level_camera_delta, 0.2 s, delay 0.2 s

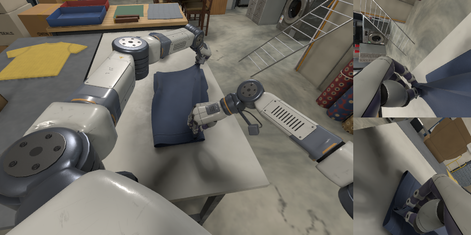R 69 470 352, -27 95 14, -95 -24 -19, 0, tips 15 35 123, 22 47 125, 3 46 125, -13 46 122, -27 49 109. L 115 450 797, -26 85 47, -92 -7 -39, 0, tips 18 -46 124, 21 -61 125, 2 -48 126, -12 -49 121, -27 -51 109. Base. Head 41 49. Camera 520, 0 75 66, 100 0 0

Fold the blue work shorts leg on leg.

R504507501499500503500t504528487i496483491m503492495l499500500 L505513501501499502500t502471484i499515494m503509495r500500500l500500500 B500500500
